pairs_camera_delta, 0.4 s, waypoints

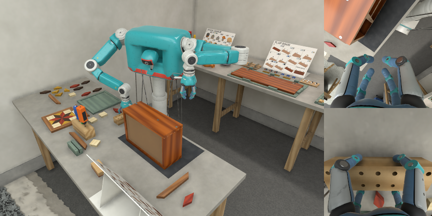R -256 50 1717, 2 85 53, -100 0 3, 88, tips 0 -53 124, 50 0 123, 0 48 123, -48 0 124. L 143 -67 1273, 2 85 52, -58 -41 70, 30, tips 0 22 123, 22 0 123, 0 -22 123, -22 0 123. Base. Camera 967, -2 -85 -52

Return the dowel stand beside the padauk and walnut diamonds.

R: position x=+0 y=+0 z=+1 grip=-21 thumb thumb_x=+0 thumb_y=+38 thumb_z=-9 index index_x=-55 index_y=+0 index_z=-24 middle middle_x=+0 middle_y=-54 middle_z=-25 ring ring_x=+53 ring_y=+0 ring_z=-24 | L: position x=+0 y=+0 z=+0 grip=+1 index index_x=+0 index_y=+0 index_z=+0 middle middle_x=+0 middle_y=+0 middle_z=+0 ring ring_x=+0 ring_y=+0 ring_z=+0 | base forward=+0 left=+0 turn_left=+0.0
